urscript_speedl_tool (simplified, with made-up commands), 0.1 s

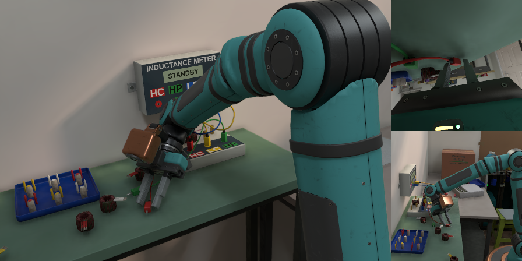R -137 467 743, -33 64 -69, 90 0 -44, 31. Camera 488, -2 37 93, 100 6 0

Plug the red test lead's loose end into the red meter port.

speedl(in_tool([0.000, 0.000, 0.000, 0.00, 0.00, 0.00]), a=5)
rq_move(182)
